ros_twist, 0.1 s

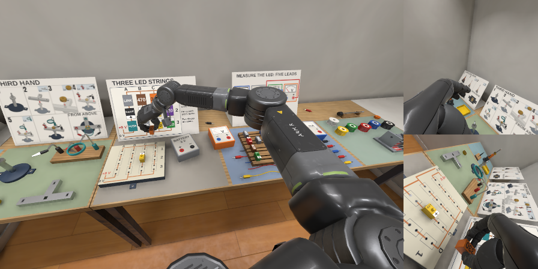R 636 -56 126, 31 -9 -95, 28 96 0, 13, tips 15 34 124, 24 62 125, 6 61 125, -10 43 56, -22 42 51. L 436 370 440, 77 -22 -60, -50 -79 -35, 96, tips 15 12 123, 21 -106 124, 4 -106 125, -13 -107 122, -28 -104 102. Base. Head -25 40. Camera 101 -35 560, 65 -33 -69, -43 -90 3

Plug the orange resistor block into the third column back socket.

right_twist: {linear: {x: 0.060, y: 0.117, z: -0.092}, angular: {x: 0.00, y: 0.00, z: 0.00}}
right_gripper: {position: 0.000}
right_thumb: {thumb_x: 0.000, thumb_y: 0.000, thumb_z: 0.000}
right_index: {index_x: 0.000, index_y: 0.000, index_z: 0.000}
right_middle: {middle_x: 0.000, middle_y: 0.000, middle_z: 0.000}
right_ring: {ring_x: 0.000, ring_y: 0.000, ring_z: 0.000}
right_little: {little_x: 0.000, little_y: 0.000, little_z: 0.000}
left_twist: {linear: {x: 0.000, y: 0.000, z: 0.000}, angular: {x: 0.00, y: 0.00, z: 0.00}}
left_gripper: {position: 0.096}
left_thumb: {thumb_x: 0.000, thumb_y: 0.000, thumb_z: 0.000}
left_index: {index_x: 0.000, index_y: 0.000, index_z: 0.000}
left_middle: {middle_x: 0.000, middle_y: 0.000, middle_z: 0.000}
left_ring: {ring_x: 0.000, ring_y: 0.000, ring_z: 0.000}
left_little: {little_x: 0.000, little_y: 0.000, little_z: 0.000}
cmd_vel: {linear: {x: 0.000, y: 0.000}, angular: {z: 0.00}}
head: {pan: 0.00, tilt: 0.00}
